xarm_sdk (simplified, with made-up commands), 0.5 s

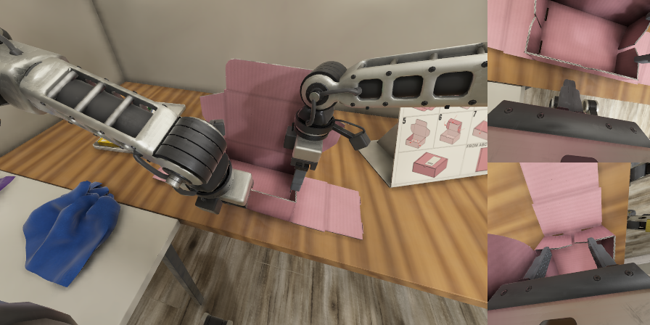R 455 -27 83, 2 1 -100, -100 6 -2, 71. L 343 110 87, 37 -3 -93, -7 -100 0, 0. Base. Head 14 45. Camera 117 20 432, 69 17 -71, 24 -97 0
right.set_servo_cartesian([455.3, -26.6, 83.1, -178.9, 0.7, -93.5])
right.set_gripper_position(546)
left.set_servo_cartesian([343.1, 110.3, 87.3, 179.8, -21.6, -3.9])
left.set_gripper_position(0)
base.move(0.0, 0.0, 0.0)
head.move(14.0, 45.0)

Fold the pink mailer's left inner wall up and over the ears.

right.set_servo_cartesian([455.0, -30.7, 68.3, -180.2, 0.0, -93.5])
right.set_gripper_position(541)
left.set_servo_cartesian([379.4, 220.0, 90.1, 179.8, -7.7, -3.5])
base.move(-0.1, -0.1, 0.0)
